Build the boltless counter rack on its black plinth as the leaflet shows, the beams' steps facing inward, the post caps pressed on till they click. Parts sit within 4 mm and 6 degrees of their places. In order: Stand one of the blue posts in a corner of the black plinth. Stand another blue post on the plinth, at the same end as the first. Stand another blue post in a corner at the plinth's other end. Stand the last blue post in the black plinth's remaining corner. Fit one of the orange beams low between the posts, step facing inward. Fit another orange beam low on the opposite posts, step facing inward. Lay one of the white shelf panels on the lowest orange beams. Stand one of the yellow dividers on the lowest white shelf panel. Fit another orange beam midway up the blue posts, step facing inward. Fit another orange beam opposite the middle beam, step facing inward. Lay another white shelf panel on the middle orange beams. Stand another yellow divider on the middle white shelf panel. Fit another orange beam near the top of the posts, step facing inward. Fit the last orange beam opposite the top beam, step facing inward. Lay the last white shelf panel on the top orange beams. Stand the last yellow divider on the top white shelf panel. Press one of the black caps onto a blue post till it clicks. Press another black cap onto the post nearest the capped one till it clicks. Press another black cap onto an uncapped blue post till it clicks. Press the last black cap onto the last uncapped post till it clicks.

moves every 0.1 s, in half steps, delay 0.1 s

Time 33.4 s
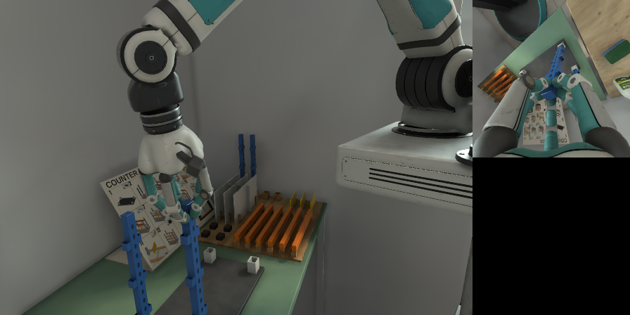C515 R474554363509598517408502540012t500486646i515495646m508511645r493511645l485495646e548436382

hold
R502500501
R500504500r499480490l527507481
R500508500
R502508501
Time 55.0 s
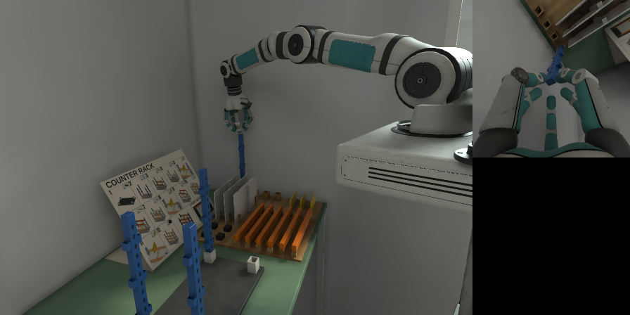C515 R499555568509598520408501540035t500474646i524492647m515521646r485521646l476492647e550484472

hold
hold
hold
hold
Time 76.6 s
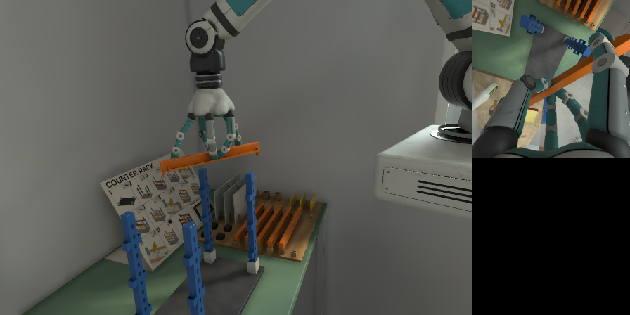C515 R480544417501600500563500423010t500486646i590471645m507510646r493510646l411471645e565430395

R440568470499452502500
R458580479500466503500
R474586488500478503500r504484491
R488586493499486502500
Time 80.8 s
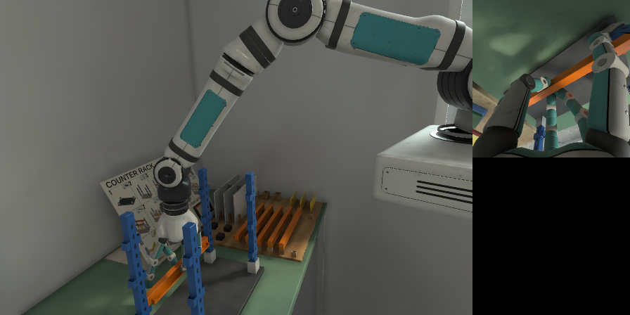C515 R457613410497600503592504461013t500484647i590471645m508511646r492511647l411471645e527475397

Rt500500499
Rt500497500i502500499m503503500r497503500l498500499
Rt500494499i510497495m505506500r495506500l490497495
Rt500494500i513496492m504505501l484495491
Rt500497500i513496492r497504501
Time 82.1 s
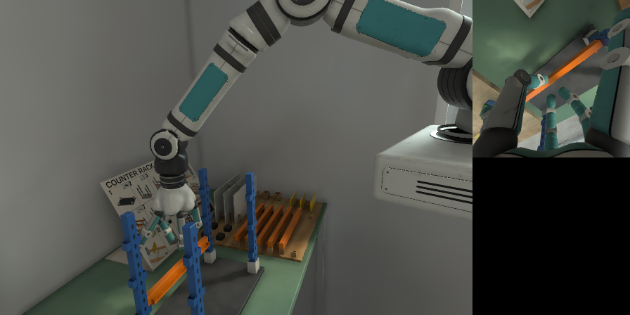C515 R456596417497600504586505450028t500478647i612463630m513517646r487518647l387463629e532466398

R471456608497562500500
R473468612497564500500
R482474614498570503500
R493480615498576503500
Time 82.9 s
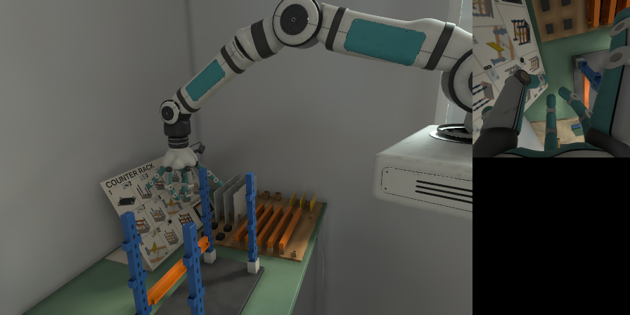C515 R454586464498600502493502400028t500478647i613463629m513517646r487518647l387463629e535475420

R594524551497584500500
R607528538499580502500
R614532526500576500500
R615536517498570499500
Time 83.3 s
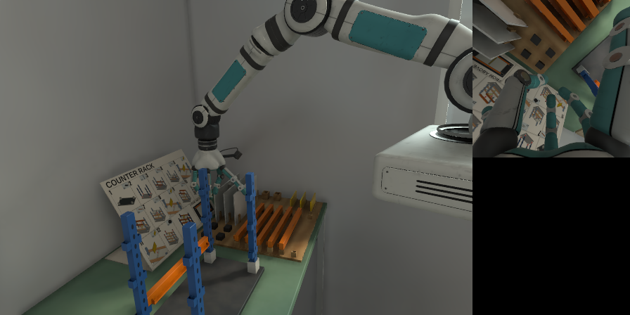C515 R475592474498600501435500424028t500478647i613463629m513517646r487518647l387463629e542468427

R616538512498566499500
R614536511498564499500
R614536511498564499500
R616538510498564499500
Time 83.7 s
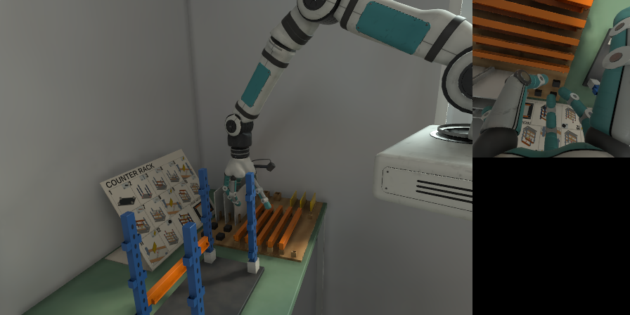C515 R500601477499600501406499466028t500478647i613463629m513517646r487518647l387463629e551461432

R611536509500562500500
R608536509500558500500
R603540510498556499500
R594542508498552499500
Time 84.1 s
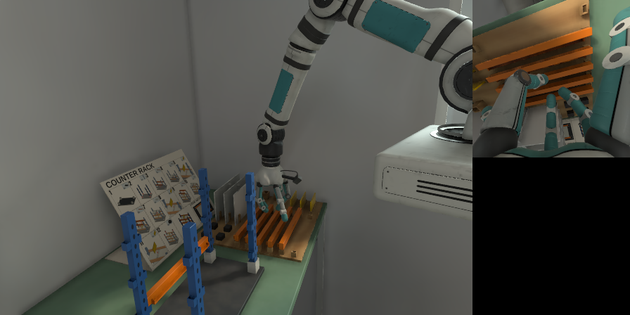C515 R525609479499600501401499513028t500478647i613463629m513517646r487518647l387463629e559459438

R574540505498540499500
R549536505500526500500
R524524501501514498500
R508508499
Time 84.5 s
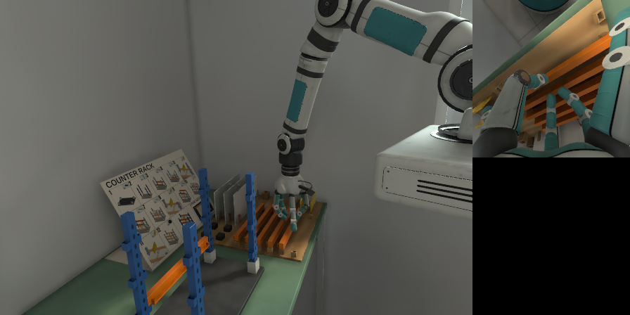C515 R539618480499600500408499539028t500478647i613463629m513517646r487518647l387463629e564463445

hold
hold
R500520500
R498538499
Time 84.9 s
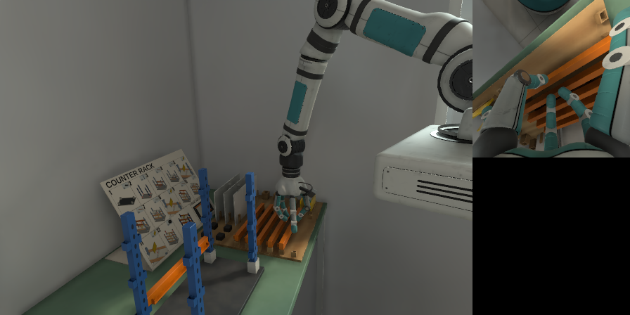C515 R539619480500600500408500540028t500478647i613463629m513517646r487518647l387463629e564463446

R502534497
R504516498
R504506498r500501500
hold
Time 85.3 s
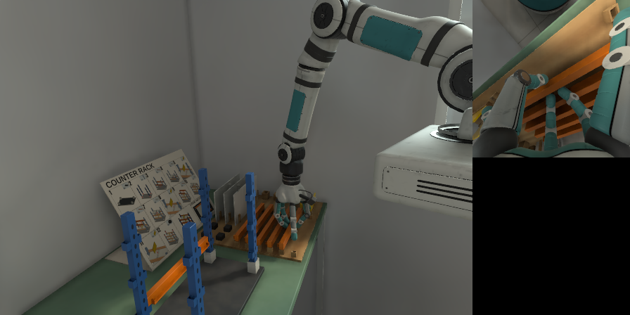C515 R539625480500600500408500540026t500478647i613463629m512516646r487516646l387463629e562469448

Rm501502501r500502501
Rm501503501r500503501
Rt500502500m499501501r501501501
Rt500505500m497498501r503498501
hold
Rt500505500m497496500r503497500
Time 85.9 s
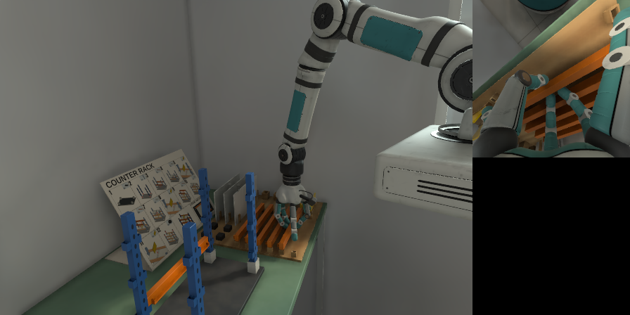C515 R539626480500600500408499540024t500480647i613463629m512515647r488515646l387463629e562469448

Rt500505500m497496500r504496500
R503498500t500505500m497495500r503496500
Rt500501500m498497500r503495500
Rt500504497i499500501m497496497r502496497
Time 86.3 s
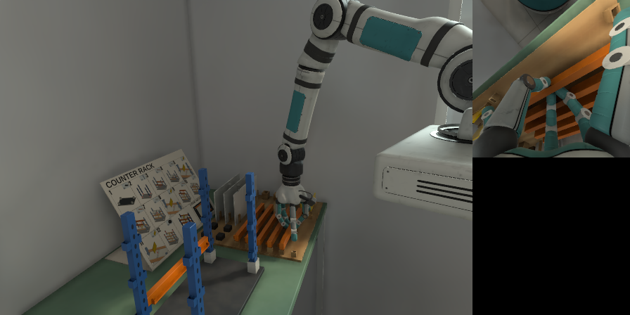C515 R539626480500600500408500540014t500485647i613463629m509512648r492512648l387463629e562469448

Rt500512492i496501504m494491493r506491493l502501502
Rt500519488i494502505m491487490r509487490l506502505
Rt500520488i494502505m491486490r509487490l507503506
Ri494502505r508487491l506502505
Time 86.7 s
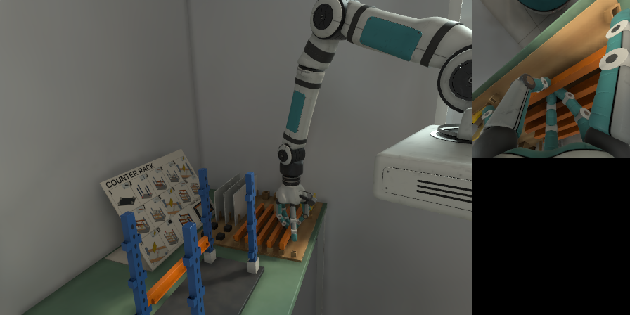C515 R539626480500600500408500540011t500486646i610464632m507511646r493511646l389464631e562469448

Rt500518489i494502505l506502505
Ri494502505m492486491l506502505
Ri494502504l506502504
R503496500i494502504m493486491r507486491
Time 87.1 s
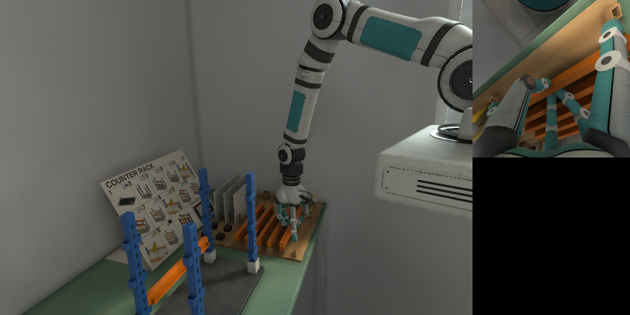C515 R539626480500600500408500540010t500486646i602467638m507511646r493511646l398467638e562469448

R503486500i495502503m493486490
R501472498i494502503l505501503
R500458500i495502503l506502503
R501450496i495502503l506502503
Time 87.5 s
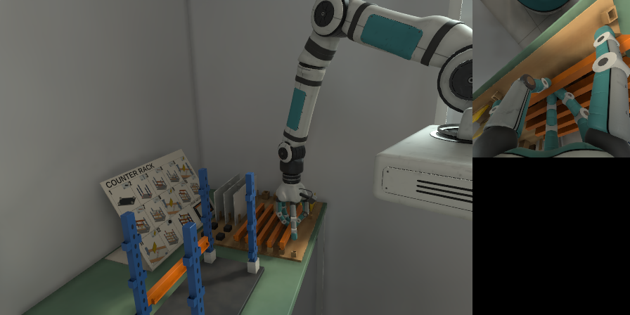C515 R539622480500600500408500540010t500486646i595469642m507511646r493511646l403468641e563465446

R495450461i495502502m494486491r506486491
R482456424i497501501l504502502
R474468402
R472480394i499500500
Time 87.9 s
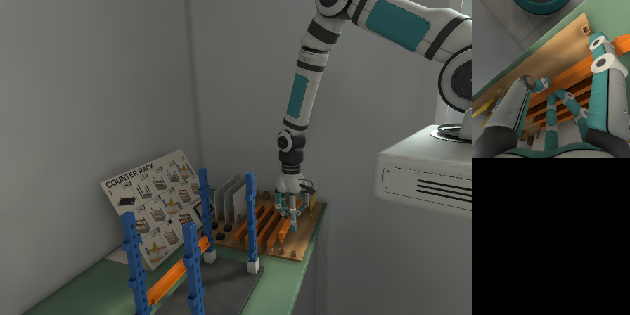C515 R537613471500600500408500540010t500486646i590471645m507511646r493511646l408470644e563457440

R475488391
R475492391
R472492391
R471492393
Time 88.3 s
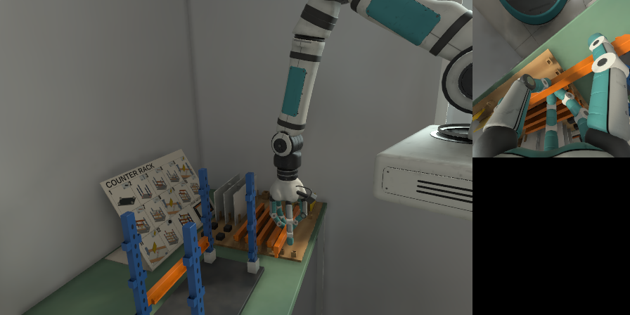C515 R529610444500600501408500540010t500486646i589471645m507511646r493511646l410471645e554450423

R469494391
R465492393t500518488m495485491r505485490
R461492395
R456494399
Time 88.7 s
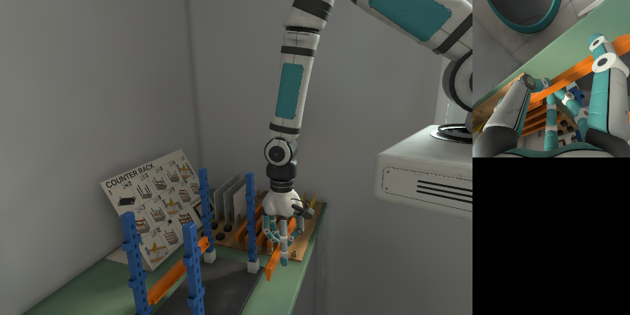C515 R523609423500600501408500540010t500486646i589471645m507510646r493510646l410471645e548448411

R447496405
R435496413
R424496428
R421498445
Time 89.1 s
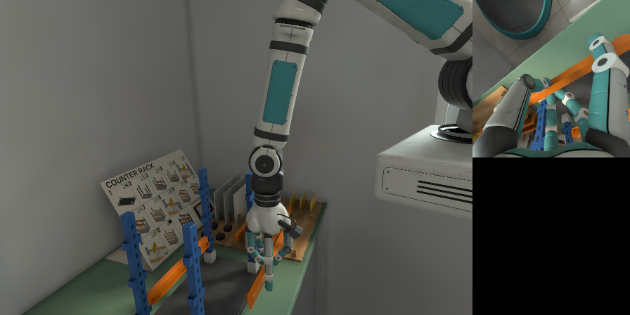C515 R510608402500600501408500540010t500486646i589471645m507510646r493510645l410471645e543449396

R433498469
R450498490
R474496501m496485491r504485491
R494496501
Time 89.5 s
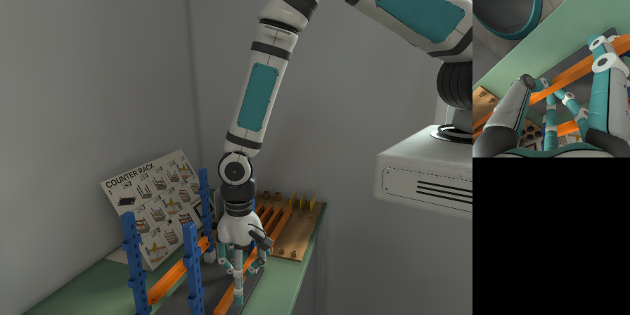C515 R494608394500600500408500540010t500486646i589471645m507510646r493510645l410471645e538453390

hold
hold
hold
R499498502498500499500
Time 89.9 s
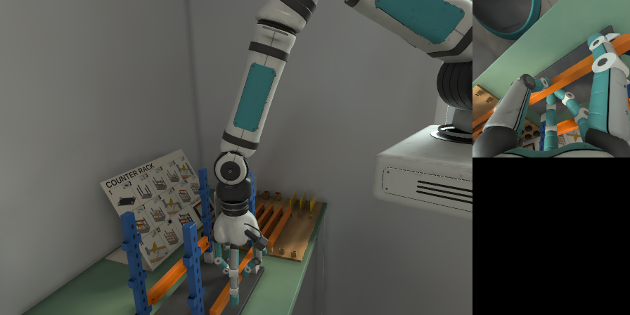C515 R494608394500600500408500540010t500486646i589471645m507510646r493510645l410471645e538453390

R494498505497500498500
R491498506495500496500
R492498504
R492498504t500519488m497485492r503485492
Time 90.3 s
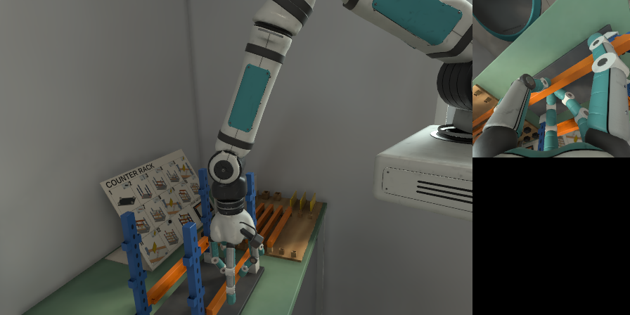C515 R492608395502600498408503540010t500486646i589471645m507510646r493510645l410471645e538455391

R495498504
R494498505
R492498504
R492498504
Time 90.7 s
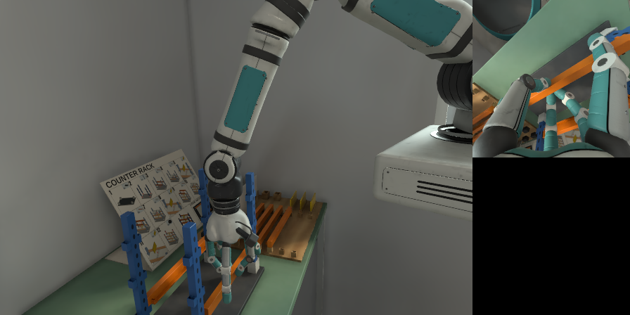C515 R490608396502600498408503540010t500486646i589471645m507510646r493510646l410471645e537456392

R495502504
R498506503
R502508501
R503508500
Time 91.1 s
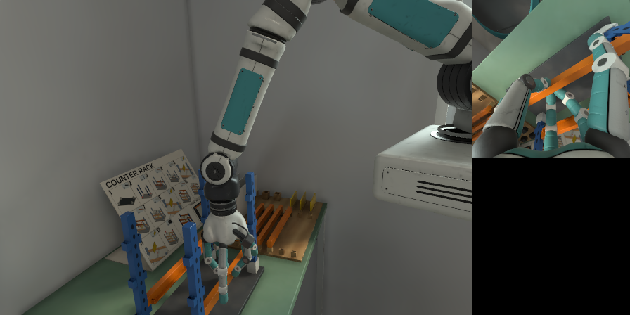C515 R488609397502600498408503540010t500486646i589471645m507510646r493510646l410471645e536457392

R503508500
R502508501
R502508501m498484492
R503508500
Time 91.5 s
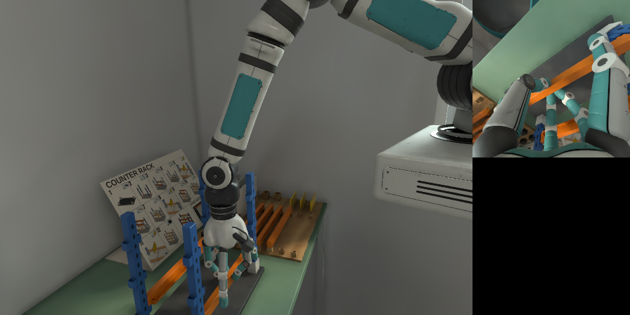C515 R488612397502600498408503540010t500486646i589471645m507510646r493510646l410471645e535459392

hold
hold
R503498500
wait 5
Rt500515490m497490494r503491495l501500500
Rt500495502i499500501m510507504r490508504l502500501
Rt500462508i498501501m525528508r476527508l502500501
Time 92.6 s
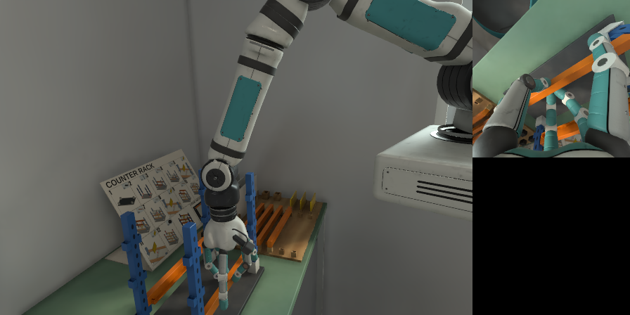C515 R488613397502600498408503540010t500486646i589471645m507510646r493510646l411471645e534460393

Rt500441506i497501502m537549506r460554504l503501502
Rt500435498m537556498r463554499l503501501
Rm524539494
Rt500481494m513521492r487519493
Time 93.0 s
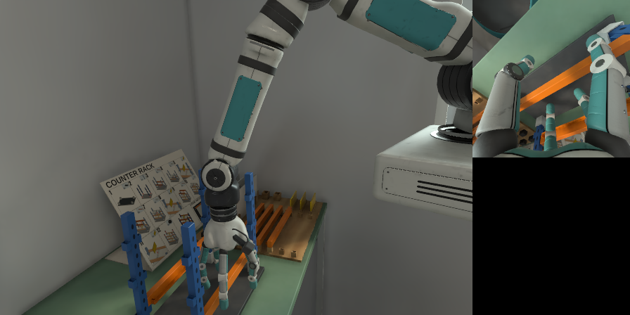C515 R488613397502600498408503540118t500432653i587472646m539552654r460554653l414472647e534460392

Rt500492497m506508496
Rt500497499
Ri499500500m501501499r500501499
R503488500t500511500i496501500m498497500r502498500l504501500
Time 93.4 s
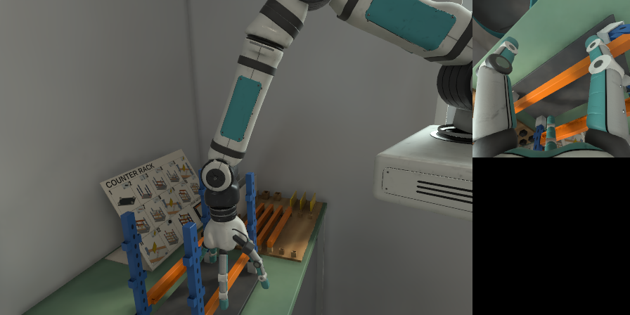C515 R488613397502600498408503540158t500411647i586472647m552572647r447572647l415472647e534460393

R503474500t500512500i493502500m496494500r505495500l507502500
R504446501496510502500t500511500i491503500m494492500r506492500l509503500
R503414502489526502500t500507500i490503500m494492500r506491500l510503500
R502392504482536504500t500505500i490503500m494492500r506491500l510503500
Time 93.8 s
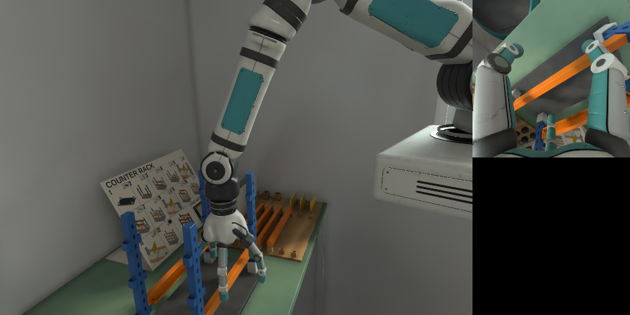C515 R488607397501600496410503543145t500422647i579474647m548566647r452567647l422474647e537455393

R502382504480542507500i490503500m494492500r506492500l510503500
R503380510477546508500t500504500i490503500m494492500r507491500l510504500
R501380516474548508500t500505500i490503500m494492500r507491500l510504500
R497384530470552510500t500506500i490503500m494492500r507491500l510504500
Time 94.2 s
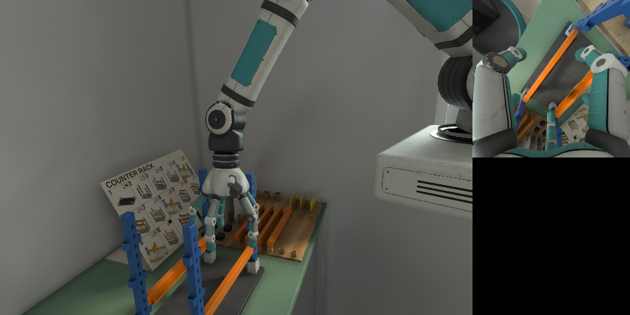C515 R488582398493598482427507568125t500428647i567478647m541556647r459556647l434478647e553439396

R496390545466554512500t500507500i490504500m494491500r507491500l511503500
R493404565463556512500t500508500i490504500m493491500r507491500l511503500
R489424587463558512500t500508500i490504500m493491500r507490500l511503500
R490456606462560511500t500508500i489503500m493491500r507490500l511504500
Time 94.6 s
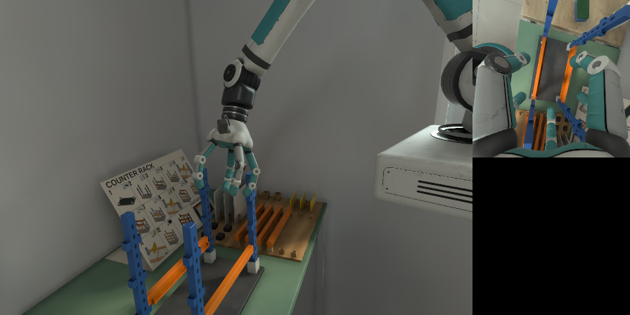C515 R486555409470588464464525590099t500438647i553483647m533545647r468544647l448483647e571429402

R500486616458560509500t500508500i489503500m493491500r507490500l511504500
R511512618457560507500t500509500i488504500m493490500r507490500l511504500
R519528617454560508500t500510499i488504499m493490499r507490499l512504499
R526538612456558509500t500511499i488504499m493490499r507490499l512504499
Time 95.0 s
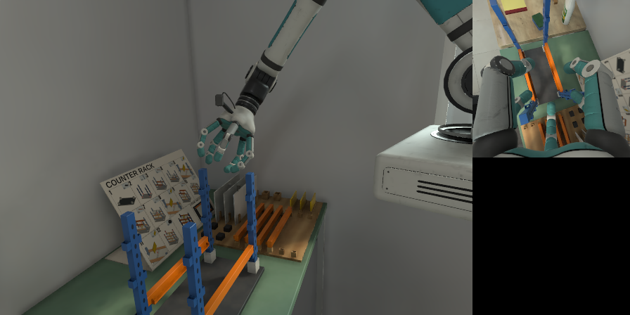C515 R485553435446572457503553585074t500448647i541487647m525534647r476533647l460487647e571435419

R531546609457556510500t500511500i489504500m493490500r506491500l511503500
R534552604459556511500t500511500i495502500m497496500r503496500l505501500
R535556599462554514500t500511500i495502500m497496500r502497500l504501500
R536558598466552515500t500511500m498497500
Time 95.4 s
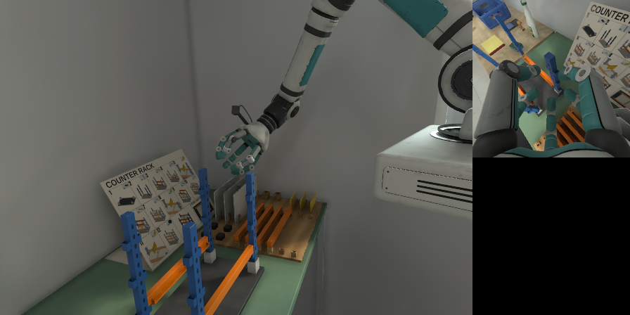C515 R490562456426555462527576559052t500460647i530490647m519525647r482524647l471490647e572444433

R536560595468552516500t500502500i495501499m497496499r503496499l504502499
R536560595471550518500t500507497i486504495m491488495r508489495l513505495
R534562594476548519500t500502500i499500500m500499500r500500501l501500500
R534562594480546520500t500504499i497501499m498497499r502498499l503501499
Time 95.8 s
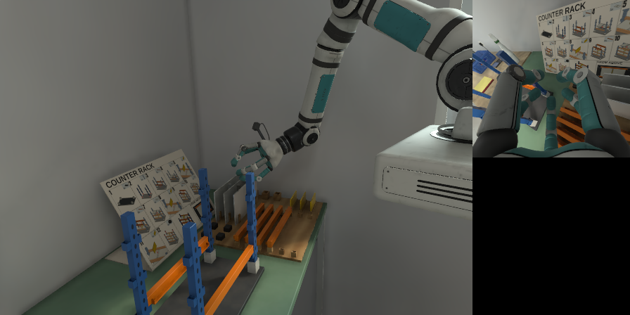C515 R497575478409537483533591525039t500468646i524492646m515521646r485520645l476492645e575460450

R533560593484546521500t500510496i491503495m494492495r506492495l509503495
R532560590488544519500t500501500i504499501m502504501r497503501l496499501
R531560586493542520500t500498502l494498503
R527560580496538519500t500495503i509497504m506508504r494508504l491497504
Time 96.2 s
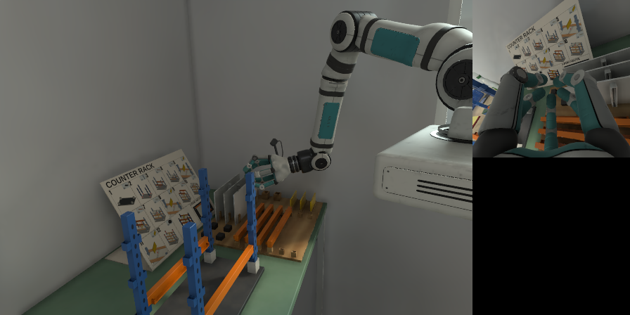C515 R506590503403521515521598501028t500475644i520493644m512517644r488516644l480494643e579484463

R525560574500534517500
R518554559502526514500
R511546538503518510500
R504530518504510505500
